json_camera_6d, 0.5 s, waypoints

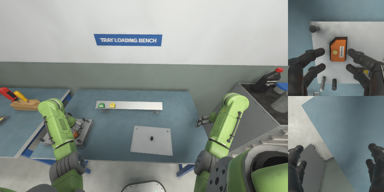R 417 205 655, 0 70 71, -88 -34 33, 126, tips 18 -74 147, 18 74 147, -18 74 147, -18 -74 147. L -467 231 700, 0 70 72, -100 -4 4, 44, tips 19 30 146, 18 -30 146, -18 -30 146, -18 30 147. Base. Camera 750, 0 -70 -71
{"right": {"position": [0.417, 0.205, 0.655], "rotation": [-0.473, 0.628, -0.618, -0.881, -0.338, 0.331], "gripper": 0.126, "thumb": [0.018, -0.074, 0.147], "index": [0.018, 0.074, 0.147], "middle": [-0.018, 0.074, 0.147], "ring": [-0.018, -0.074, 0.147]}, "left": {"position": [-0.467, 0.231, 0.700], "rotation": [-0.053, 0.716, -0.696, -0.999, -0.037, 0.039], "gripper": 0.044, "thumb": [0.019, 0.030, 0.146], "index": [0.018, -0.030, 0.146], "middle": [-0.018, -0.030, 0.146], "ring": [-0.018, 0.030, 0.147]}, "base": [0.000, 0.000, 0.000]}

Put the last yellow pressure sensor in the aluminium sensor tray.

{"right": {"position": [0.417, 0.205, 0.655], "rotation": [-0.473, 0.627, -0.619, -0.881, -0.338, 0.331], "gripper": 0.126, "thumb": [0.018, -0.074, 0.147], "index": [0.018, 0.074, 0.147], "middle": [-0.018, 0.074, 0.147], "ring": [-0.018, -0.074, 0.147]}, "left": {"position": [-0.389, 0.159, 0.730], "rotation": [-0.586, 0.655, -0.476, -0.810, -0.474, 0.345], "gripper": 0.044, "thumb": [0.019, 0.030, 0.146], "index": [0.018, -0.030, 0.146], "middle": [-0.018, -0.030, 0.146], "ring": [-0.018, 0.031, 0.146]}, "base": [0.000, 0.000, 0.000]}
